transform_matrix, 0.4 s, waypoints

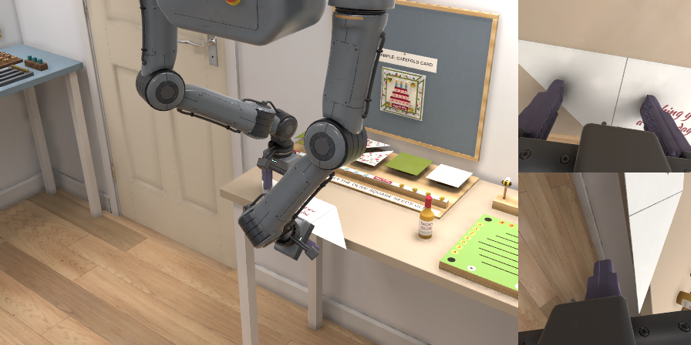R 148 -59 -16, 70 -5 -71, 71 -5 71, 0. L 282 144 14, 1 3 -100, -9 -100 -3, 94. Base. Camera -962 -859 963, 66 57 -48, 64 -77 -4
right matrix: 0.070 0.707 0.704 0.148 0.998 -0.050 -0.049 -0.059 0.000 0.705 -0.709 -0.016; gripper: 0.000
left matrix: 0.996 -0.093 0.013 0.282 -0.093 -0.995 0.033 0.144 0.010 -0.034 -0.999 0.014; gripper: 0.094
base: 0.000 0.000 0.000

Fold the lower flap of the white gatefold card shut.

right matrix: 0.069 0.708 0.703 0.149 0.998 -0.049 -0.049 -0.059 0.000 0.705 -0.709 -0.017
left matrix: 0.995 -0.101 0.006 0.277 -0.101 -0.994 0.052 0.146 0.001 -0.052 -0.999 0.010
